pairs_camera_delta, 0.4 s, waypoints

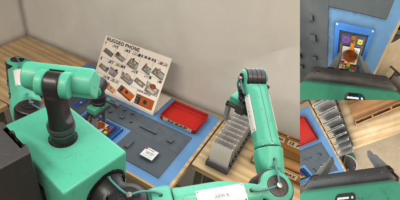R 340 95 1170, -5 80 60, 72 44 -54, 110. L -235 110 1447, -5 80 59, -55 47 -69, 52. Base. Camera 996, 5 -80 -60

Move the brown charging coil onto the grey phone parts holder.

R: position x=+0 y=+0 z=+0 rotation rx=+0.1 ry=+0.0 rz=+0.0 | L: position x=+0 y=+1 z=+0 rotation rx=+0.2 ry=-0.4 rz=-0.2 grip=-6 | base forward=+0 left=+0 turn_left=+0.0
